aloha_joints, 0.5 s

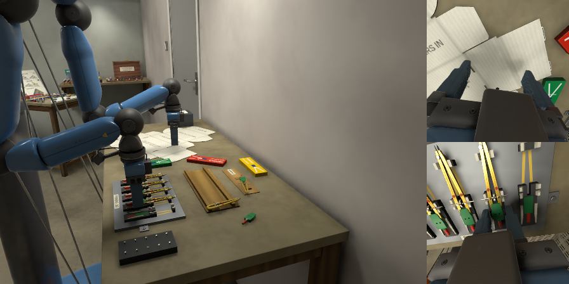R joints -7 -22 129 0 -107 -5, 294 -188 33, 0 0 -100, 21 -98 0, 28. L joints 13 -2 116 0 -114 -13, 400 287 57, 0 0 -100, 0 -100 0, 94. Torso joints 686. Base. Camera 420 -941 441, 11 94 -31, 99 -13 -2
[0.218, -0.041, 2.030, 0.000, -1.989, -0.218, 1.00, -0.124, -0.378, 2.244, 0.004, -1.864, -0.082, 0.30, 0.686, 0.000, 0.000, 0.000]

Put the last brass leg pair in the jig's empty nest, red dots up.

[0.218, -0.041, 2.029, 0.000, -1.988, -0.218, 1.00, -0.082, -0.232, 2.209, 0.005, -1.975, -0.148, 0.30, 0.686, 0.000, 0.000, 0.000]
